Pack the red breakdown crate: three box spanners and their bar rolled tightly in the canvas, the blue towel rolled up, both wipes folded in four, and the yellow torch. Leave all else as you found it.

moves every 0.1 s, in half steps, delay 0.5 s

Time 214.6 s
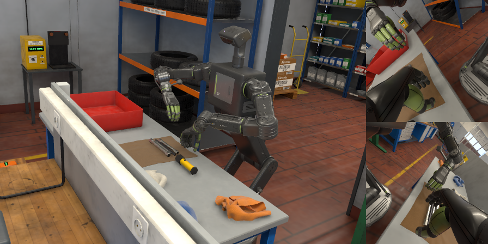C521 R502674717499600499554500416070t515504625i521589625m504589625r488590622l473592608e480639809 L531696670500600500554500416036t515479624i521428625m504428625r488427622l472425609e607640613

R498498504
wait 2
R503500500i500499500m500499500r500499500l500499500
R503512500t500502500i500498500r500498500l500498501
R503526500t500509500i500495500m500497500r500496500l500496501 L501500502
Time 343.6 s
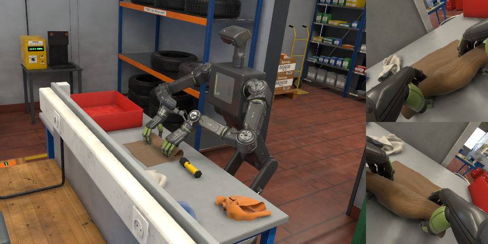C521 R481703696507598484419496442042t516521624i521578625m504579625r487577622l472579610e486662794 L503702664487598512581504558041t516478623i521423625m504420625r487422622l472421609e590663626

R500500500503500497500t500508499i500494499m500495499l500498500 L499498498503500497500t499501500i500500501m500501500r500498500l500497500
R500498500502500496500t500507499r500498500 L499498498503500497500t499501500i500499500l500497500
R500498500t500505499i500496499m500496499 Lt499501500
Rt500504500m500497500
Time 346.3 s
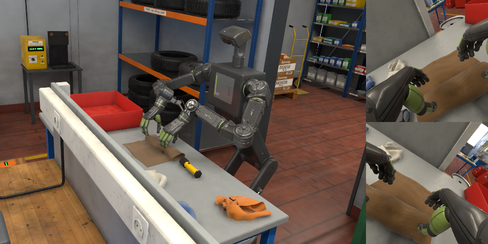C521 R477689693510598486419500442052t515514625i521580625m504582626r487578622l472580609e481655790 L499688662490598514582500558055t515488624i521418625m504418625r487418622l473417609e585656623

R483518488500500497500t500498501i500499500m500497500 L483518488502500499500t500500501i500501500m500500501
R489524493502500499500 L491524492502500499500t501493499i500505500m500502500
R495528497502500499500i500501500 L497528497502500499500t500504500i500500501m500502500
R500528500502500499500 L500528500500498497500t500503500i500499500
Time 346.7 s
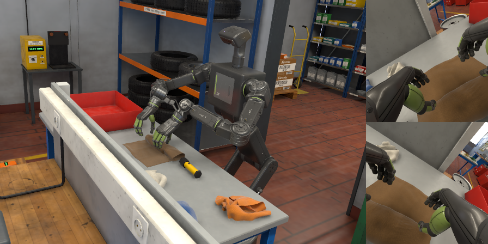C521 R470689688512598488419503442047t515517624i521578625m504580625r488579621l472581610e480653784 L493688657492599515582498558049t515484624i521421625m504420625r487421622l473419609e581654624

R503528500502500499500 L501526502500500497500i500498500
R503524500502502499500 L501524502502500499500
R501520502t500499500 L501520502502500499500t500501500
R501514502502500499500 L501516502
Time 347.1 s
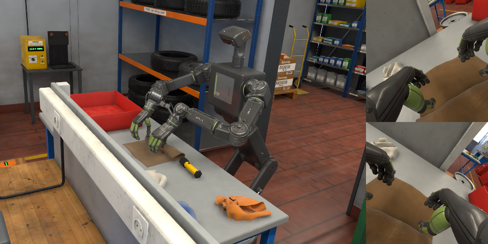C521 R466694685514598489419505442044t515518625i521576625m504577625r487578622l472580609e481654781 L488693654494598517582495558041t515479624i521425625m504422625r487422622l473420609e579655626

R501514502 L503514500
R503514500 L503514500502500499500e500500500
R501510502499500498500 L503510500
R501504502m500501500
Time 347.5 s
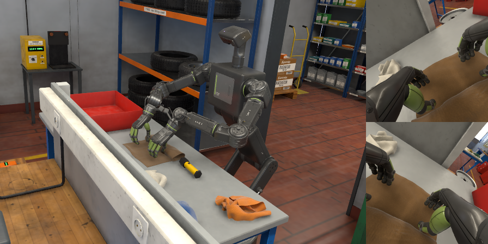C521 R466700685516598490419507442044t515517625i521577625m504577625r487578622l472580609e482657780 L488699654496598518581493558045t515483624i521423625m504423625r487422622l473420609e580658627

L503504500
hold
Rm500502501 Lm500499501r500499500
Rt500498500i500502500m500505501r500503500l500502500 L504504502t500503500i500497500m500496501r500497500l500498500
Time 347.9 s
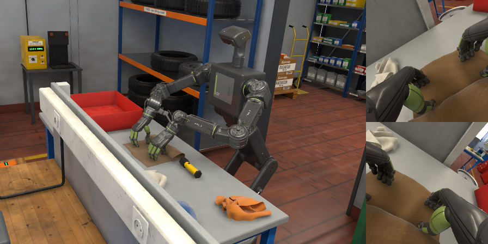C521 R466703685516598490419508442045t515517625i521577625m504576625r487578622l472580609e483658780 L488702654496598519581492558045t515483624i521423625m504424625r487423622l473420609e580659627

R505504503500500500500r500504500 L505504503500500500500m500495501r500496499
R507504505t500496500i500504500m500508501r500506500l500504500e498496504 L507504505t500504500i500496500m499492501r500494499l500496500
R507504505500500500500m500508501r500506500 L507504505498500501500
R507504505498500501500t500495500i500504500m500509501r500507500l500504500 L505504503t500504500i500496500m499491501r500496500l500496500
Ri500503500m500508501 L505504503m500491501r500499501
R505504503500500500500t500495500i500504500m500509501r500506499l501502500 L507504502501500502500t500504500i500496500m500489501r500498501l500497500
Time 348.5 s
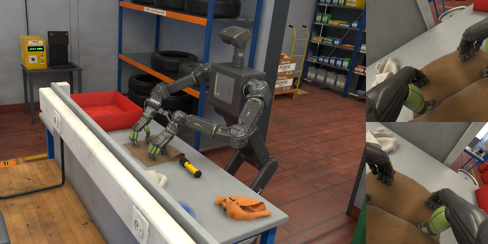C521 R466703685516598490419507442045t515516625i521577625m504576625r488577622l472580609e483659780 L488702654496598518581492558046t515484624i521423625m504424625r487422622l472420609e580658627

R507506505501500502500t500495500m500509501r500502500l500502500 L507506502500500503500m500490501l500498500
R507506505t500493500i500504500m500510501l501502500 L505506503t500505500i500496500m500490500r500497500l501499500
R505504506500500500500t500493499 L507504505m500491500l500498500
R505504506t500492499i500504500m500509500r500501500l501502500 L508504504t500507500i500497500m500491500r500496500l500497499
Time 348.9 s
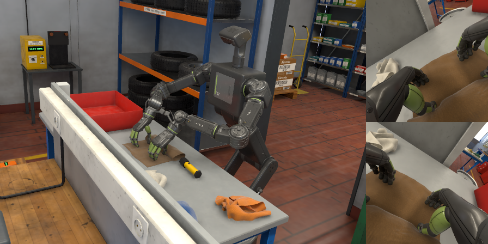C521 R466703685515598489419506442054t515513625i521581625m504582625r488584622l472584609e483658782 L489702654495598517582494558054t515487624i521419625m504419625r487417621l472416609e580659627

R505504506500500500500m499508500l500502500 L507504502t500506500i500498500m500493501
R504504505t500493499i500503500m499509500r500503500l499504499 L505504503500498500500t500508500i500497500m500492501r500496500l500497499
R504504505i500502500l499503499 L505504503
R504504505t500493500i500503500m499508501r500504500l499505498 L507504502t501508500i500496500m499492501r500496500l499494498
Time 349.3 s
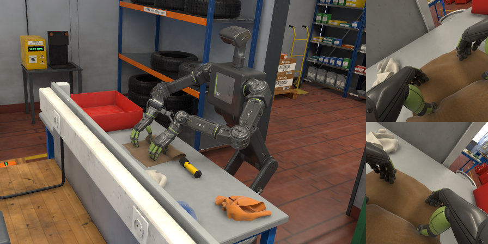C521 R467703686513598489419504442061t515510625i521585625m504586625r488589621l472587609e483659782 L489702655493598516582496558061t515490624i521415625m504413625r487415622l472412609e582660627

R504504505l500503499 L507504502m499494501r500498500
R504504505t499494500i500504500m499508500r500503500l500504499 L507504502t500506499i500496500m499493500r500497500l500497499
R504504505t499497500r500502500 L507506502m499494500
R504504505t500499500 Lt500499500i500502500m500498500r500504500l501503501
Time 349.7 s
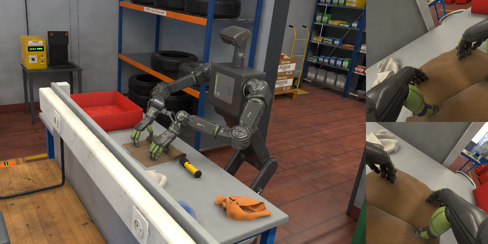C521 R468703686513598488419503442073t515502624i521589625m504593625r488590621l473590609e483659783 L490702655492598516581497558072t515496624i521411625m504407625r487410622l473412609e582660627

Rt500503501i500498500m500501500r500496500l500497501 Lt500493501i500505500m500502500
R503504503t500510501i500495500m500497500 Lt500489501i500507500m500504500r500505500
Rt501515501i500492500m500495500 Lt500491501r500503500l500502501
Rt501516501i500493501m500494501 L504504502t500496500m499504500r500503500l500503501
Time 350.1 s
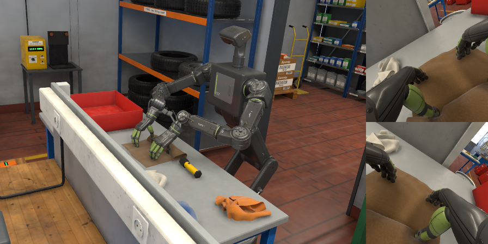C521 R469703687512598488419503442083t515496624i521592625m504596625r487593621l472593608e483659784 L491702656492598516581497558083t515503624i521407625m504403625r487407622l472406607e583660627

Rt500512500i500494500m500493501r500497500l499501500 Lt500506499i500493500m499502501r500494500l499495498
Rt499492499i500505500m500496501r500501500 Lm499502501r500492500
Rt499487499i500509500m500500501r500505500l500507498 Lr500491500
Ri500509499l500507497 Lr500496500
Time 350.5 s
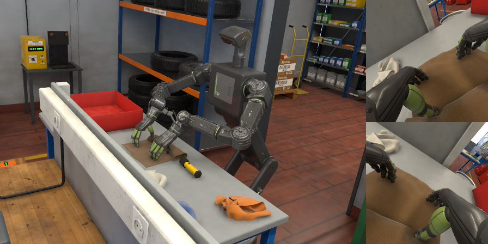C521 R469703687512598488419503442081t515499625i521592626m504598625r488591622l473590609e483659784 L491702656492598516581498558076t515498625i521411625m505403625r487410622l473409608e583660627

Lm499503501r500500499
Rt500496499m499501500 Lr500502500
Rt500498500
hold
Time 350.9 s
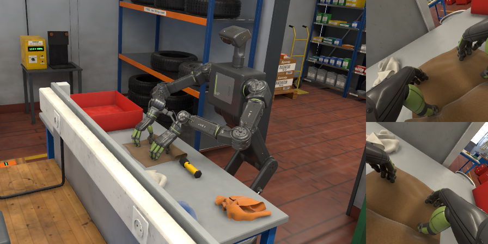C521 R469703687512598488419503442061t515513625i521585626m504593625r488589622l472589609e483659784 L491702656492598516581498558077t515498624i521407626m504404625r487407622l472406607e583660627

Lm500503501
Rt500499500i500502501m499503501r500502500l499505498 Lt500502500i500498500m500501501r500498500l500499500
R503504503 L505504503
R504504505t500497500i500503500m499506501r500503500l499506498 L507504505t500503500i500497500m499499501r500497500l501498499
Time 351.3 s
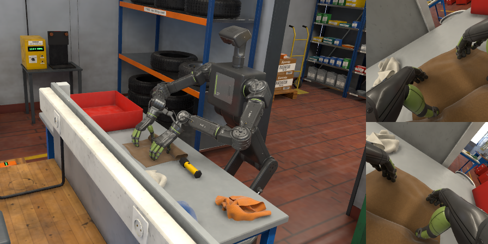C521 R469703687512598488419503442078t515500625i521594625m504594625r487594622l473592608e483659784 L491702656492598516581498558081t515500624i521406625m504404625r487404621l472404606e583660627

R507504505 L508504504
R507504505t501496500i500503500m500508501r500503500l500503498 L508506504t500504501i500497500m499498501r500497500l500497498
R507504505t501496499m500506500l500502499 L508506504m499498500
R505506506t501494499i500503500m500507500r500504500l500503499 L509506505t499506499i500497500m499497500r500497500l499497498
R507506505t500494499l500501500 Lm499497500
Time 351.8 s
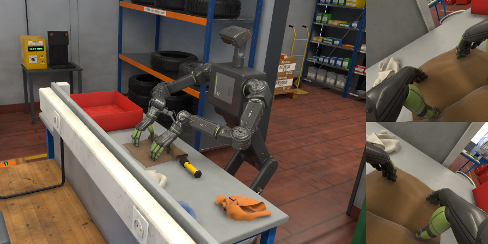C521 R469703687512598488419503442082t515498625i521596626m504595625r487596622l472596607e483659784 L491702656492598516581498558083t515502624i521404625m504404626r487403622l472403606e583660627

R507504505t500493499i500503500m500507500r500504500l500502499 L508504504t499506498i500497500m499497500r500497500l499494497
R507504505r500502500 L508504504m499497501
R505504506t500495498i500502499m500506499r500503500l500503498 L508504504t500506498i500498499m499496500r500496500l499494497
R505504506i500501500 L508504504
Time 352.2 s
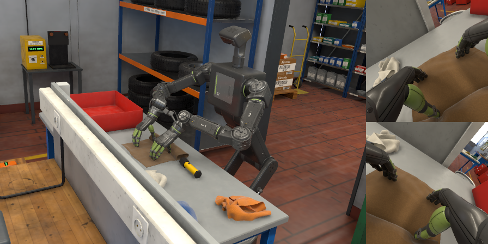C521 R470703688512598488419503442090t515496625i521600626m504601626r487599622l472600605e483659785 L492702657492598516581498558090t515505625i521400625m504400626r487400622l473403606e583660627

R505504503
Rt499498499 Lm500499501
R503504503m499501500 L504504502t500501499
Rt499500499m499500500 Lt500500499m500500501
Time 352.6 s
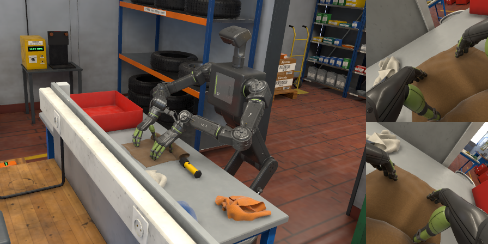C521 R471703688512598488419503442096t516490624i521603625m504605626r487603622l472602604e483660785 L493702657492598516581498558096t515509624i521397625m504396625r487397622l472400605e584661627

Rt499501500 Lt500499500
Rt500502500m499498501 Lt501498500m499501500
Rt502503501 Lt500498501
Rt502502501m500497501 Lt500499501m499502500
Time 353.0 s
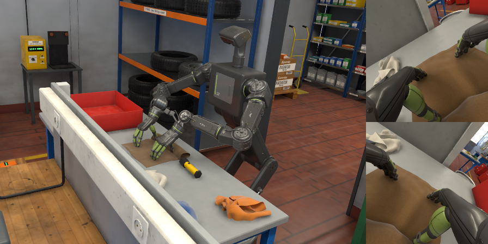C521 R472703689512598488419503442096t515487622i521604625m504608625r487605622l473600605e483660786 L494702658492598516581497558096t515512622i522396624m504394625r487395622l471397603e584661626

Rt500501501m500497501
Rt499500501m500496501
Rm499496501 Lm500503501
Rm499495501
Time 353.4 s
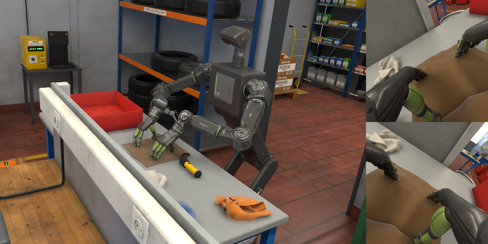C521 R472703689512598488419503442096t515489622i521604625m504608625r487605622l473600605e483660786 L494702658492598516581498558096t516511622i522396624m504394625r487395622l471397603e584661626

hold
Rm499495501 Lm499504501
Rm499495501
hold
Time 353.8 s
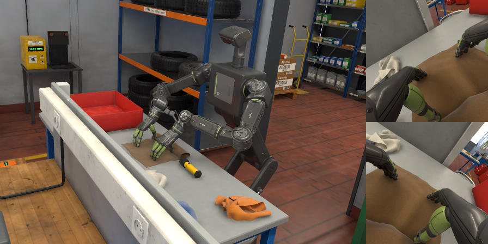C521 R471703689512598488419503442096t515490623i521604625m504607625r487605622l473600605e483660786 L494702658492598516581498558096t515510623i522396624m504394625r487395622l471397603e584661626

Rm499495502
Rm500495502
Lm500505501
Rm500495501
hold
Rm500495501
hold
hold
Rm499495500
Lm499504501
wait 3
Rm500498501
hold
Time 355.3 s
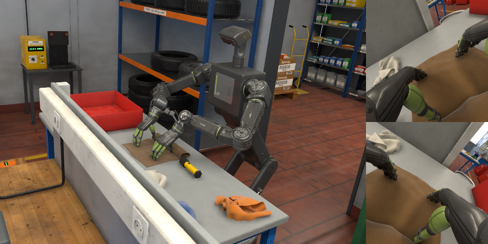C521 R471703689512598487419502442096t515490624i521604625m504604626r487605622l473600604e483660786 L494702658492598516581498558096t515510623i522396624m504395625r487395622l471397603e584661626

hold
hold
Rm499499501
hold
hold
hold
Rm500499501
Rm500500501
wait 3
Rm500501500
hold
Rt500501500i500499500r500499500l500501499 Lt500498501i499501501m500505500r500503500l501502501
R501494502498500501500m500499500r500498500 L503496500498500501500r500502500
R501480502494500508500t500502501i500498501r500499500l499500500 L503480500495500507500i500503501r500500499l500501500
R504466502490500510500t500506502i500497501r500493500l499499501 L505466503492500512500t500495501i500504501m500500501r500507500l500505502
R511460507492500512500t500514503i499492502m500497500 L509460505490500513500t500490502i500505501m500499500r500507500l500504502
R517464512492500512500t500504500i500495500m500496500r500495500 L516464510492500512500t499498501i500501500m500501500r500507500
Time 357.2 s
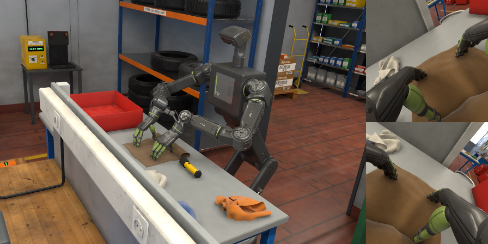C521 R471703689512598488419502442096t515490624i521604625m504603626r487605622l473601604e483660786 L494702658492598516581498558096t515510623i522396624m504396625r487395622l471397603e584661626

R521470516492500512500m500496500r500498500l500499500 L521468516492500512500t500494502i500503501m500504500r500503500l500502502
R529474520490500513500t500497498i500500499m500496500r500497500l500498501 L530474522492500512500t500500499i500503499m500504500r500502500l500502501e513498494
R536480525490500513500t500501499i500498499m500496500r500496500 L536480525492500512500t500498499m500504500r500503500
R542488530492500512500t500504500i500496500m500496500r500495500l500497502 L542488530490500513500t500496499m500504500r500504500l500503501
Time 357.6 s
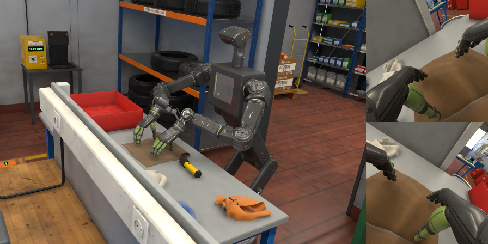C521 R471700689507598484419496442095t515492624i521602625m504603626r487602622l472598606e483660788 L494699658487598512581504558093t516508624i521399626m504400625r487397621l472399604e585660626

R546494535492500512500t499505500i500496500m500495500r500496500e511510532 L548496533490500513500t499500499i500503500m500504500r500504500l500502501
R548502533492500512500t500505500i500495500m500495500r500496500l500497501e512512531 L548502533492500512500t500497499i500506500m500505499r500504500
R544508532492500512500m500495500l500498501 L542506530493500511500t500497499m500504499r500502500
R537516527494500508500t500503500i500499500m500499500r500496500l500496501 L537514527494500508500m500503500
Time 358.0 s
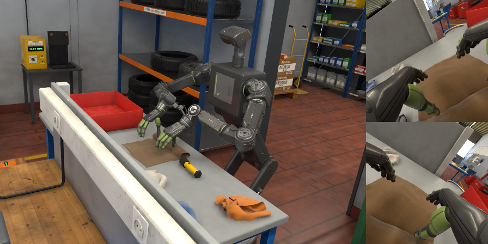C521 R476692692496597476420483443084t515498625i521596626m504598626r487596622l472597606e484660792 L499691661477597504580517557082t516501626i521404626m504403626r487405622l472405607e588660625

R530522522495500507500t500510500i500495500m500497499r500495500l500495501 L530522522495500507500t500494500i500503500m500503500
R521528514497500505500t499500500i500499500m500499500r500501500l501500500 L521530516497500505500t500499500i500501500m500501500
R513534507t500498500i500501500r500502500l501500500 L513534510i500499500e514510504
R507528505i500502500 L507526505498500501500i500499500
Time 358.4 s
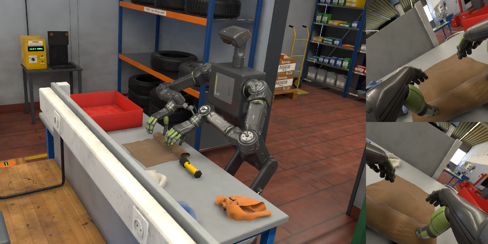C521 R486692699487594470422472444073t515503625i521590625m504592626r487591622l472593608e487662799 L508691668467594498578528556075t515499624i521409625m504408625r487410622l473408608e592664625

Rl500501500 L503512500
hold
hold
R502498499 L500496500
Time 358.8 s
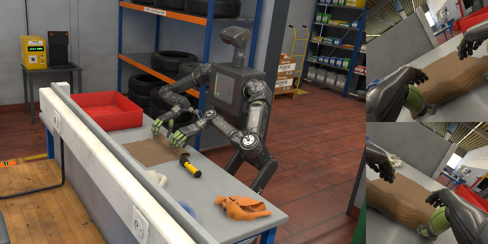C521 R491697703483593466423466446065t515508625i521587625m504589625r487588622l472590609e491667804 L513697672463593495577534555068t515494624i521412625m504411625r487410622l473408608e597669628

R496496495 L495496497
R488496492 L489496493502500499500
R487494490502500499500 L487494490503500497500
R487492490502500496500 L487492490503502497500
R487490490503500495500 L487492490503500495500
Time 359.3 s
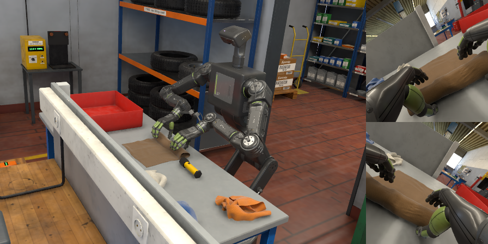C521 R491700703483593467423466445070t515505625i521589625m504589625r487589622l473592608e493668805 L514699672462593494576534555070t515495624i521411625m504411625r487410622l473408608e598669628

R487492490503500495500 L487490490503500495500
R487492490503500495500 L487492490503500495500
R487492490503500495500 L487492490503500495500
R487492490506500495500e485484484 L487492490503500495500
